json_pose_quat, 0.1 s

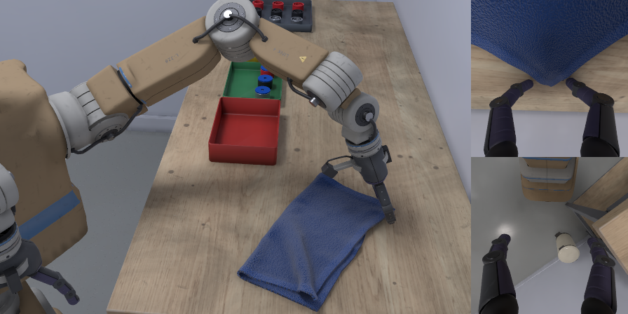R 283 22 968, 0 0 -100, 0 100 0, 126, tips 0 -74 146, 0 74 147. L 413 674 921, 23 31 -92, -81 59 0, 54, tips 0 36 146, 0 -35 147. Camera 851 -51 1603, -63 51 -58, 63 78 0
{"right": {"position": [0.283, 0.022, 0.968], "rotation": [0.001, 0.000, -1.000, 0.001], "gripper": 0.126, "thumb": [0.000, -0.074, 0.146], "index": [0.000, 0.074, 0.147]}, "left": {"position": [0.413, 0.674, 0.921], "rotation": [0.174, -0.444, 0.875, 0.088], "gripper": 0.054, "thumb": [0.000, 0.036, 0.146], "index": [0.000, -0.035, 0.147]}}

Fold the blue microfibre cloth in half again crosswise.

{"left": {"gripper": 0.051, "thumb": [0.000, 0.033, 0.146], "index": [0.000, -0.033, 0.147]}}
